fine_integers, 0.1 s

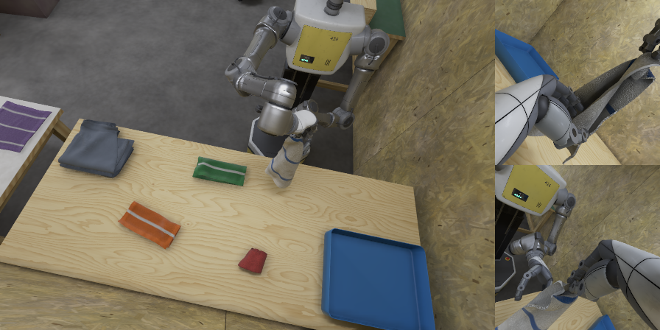R 659 -81 473, -6 25 -97, -66 72 23, 0, tips 17 44 135, 26 55 136, 6 56 135, -11 51 131. L 620 -81 289, 70 -70 -14, -71 -71 0, 33, tips 15 -26 134, 25 -76 135, 7 -76 135, -11 -76 131. Base. Camera 1136 -251 1150, -43 0 -90, -15 99 8
65923,-8134,47256,-11005,28812,4014,0,1743,4408,13458,2644,5516,13607,596,5594,13479,-1145,5132,13110,61994,-8072,28907,18943,-7911,16526,3324,1459,-2631,13400,2484,-7570,13510,651,-7579,13510,-1145,-7589,13101,0,0,0

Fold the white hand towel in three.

65895,-8116,47285,-11021,28810,4002,0,2377,8842,10732,1738,2711,12070,514,4329,12784,-1141,5160,13171,62205,-8281,28801,19028,-7907,16425,3333,1438,-2602,13403,2489,-7589,13514,649,-7599,13516,-1147,-7573,13097,-13,1,-5
